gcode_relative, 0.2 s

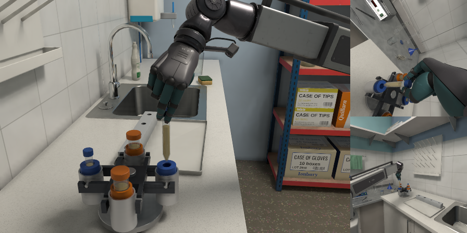R 721 252 250, 35 -7 -93, 20 98 0, 13, tips 15 33 122, 23 61 123, 7 61 123, -8 29 64, -17 31 56. Base. Camera 691 819 465, 2 -93 -37, -100 -2 0

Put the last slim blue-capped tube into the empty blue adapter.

G91 G1 X0.3 Y-1.9 Z-13.0 A-0.8 B0.0 C0.0 S0.0
